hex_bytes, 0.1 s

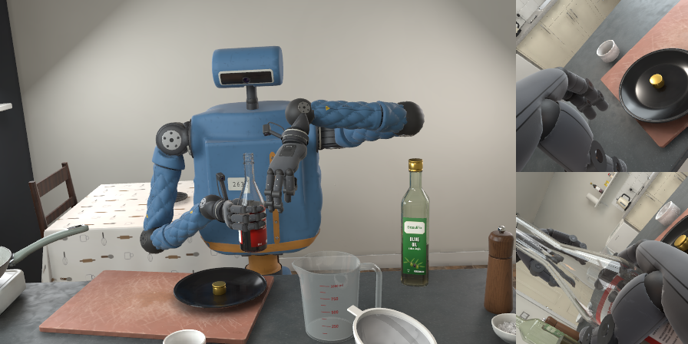R -14 437 1412, 94 -9 -34, -35 -2 -94, 42, tips 17 11 122, 26 74 124, 6 64 123, -15 68 120. L 33 386 1302, -1 100 -1, 38 1 92, 62, tips 16 -7 124, 27 -86 125, 6 -86 125, -13 -40 67. Camera 1484, -1 23 97, 100 6 0

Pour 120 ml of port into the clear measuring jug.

8848908307B4800808B9380080080080080080080080080080080080073290878380080080059D800800800800800800800800800800800800
